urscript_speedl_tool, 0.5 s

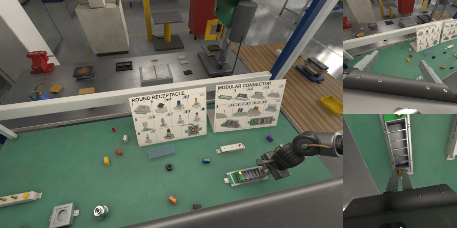R 458 762 234, 0 100 0, -25 0 97, 12. L -547 355 81, 26 49 83, 92 13 -36, 110. Base. Head -11 52. Camera 829, 0 79 62, 100 0 0

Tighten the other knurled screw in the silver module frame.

speedl(in_tool([0.000, 0.000, -0.002, 0.00, 0.00, 1.00]), a=5) # right
rq_move(237) # right
speedl(in_tool([0.000, 0.000, 0.000, 0.00, 0.00, 0.00]), a=5) # left
rq_move(0) # left
set_base([0.000, 0.000, 0.000])
set_head([0.00, 0.00])
